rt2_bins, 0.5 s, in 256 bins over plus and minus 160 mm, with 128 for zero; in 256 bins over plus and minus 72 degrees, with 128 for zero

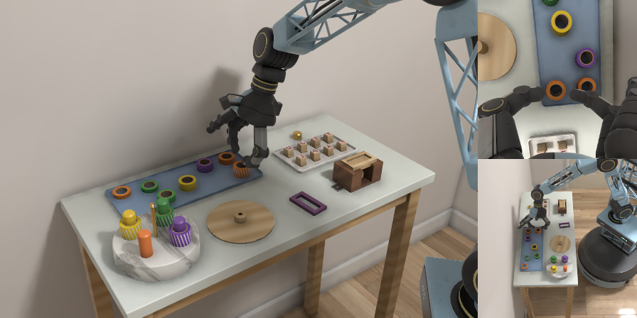R 600 -312 52, 27 17 -95, 62 -78 3, 41, tips 0 -33 158, 30 124 157, 0 31 161, -30 125 157. Camera 368 702 676, 19 -83 -52, -98 -22 -1

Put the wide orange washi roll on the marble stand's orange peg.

0 128 128 110 127 127 129 185 128 128 128 128 128 128 128 128 128 128 128 128
